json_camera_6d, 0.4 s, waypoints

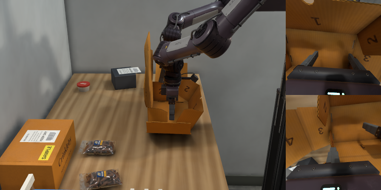R 83 -70 1586, -20 88 43, -10 42 -90, 0. L 121 66 1445, 2 91 42, -9 42 -90, 100. Base. Camera 1501, -2 -91 -42
{"right": {"position": [0.083, -0.070, 1.586], "rotation": [0.976, 0.219, -0.001, -0.096, 0.420, -0.902], "gripper": 0.000}, "left": {"position": [0.121, 0.066, 1.445], "rotation": [0.995, 0.021, -0.093, -0.093, 0.417, -0.904], "gripper": 0.100}, "base": [0.000, 0.000, 0.000]}

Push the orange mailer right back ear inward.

{"right": {"position": [0.085, -0.068, 1.586], "rotation": [0.976, 0.216, -0.003, -0.096, 0.422, -0.902], "gripper": 0.000}, "left": {"position": [0.121, -0.004, 1.384], "rotation": [0.956, 0.171, -0.240, -0.292, 0.436, -0.851], "gripper": 0.097}, "base": [0.000, 0.000, 0.000]}
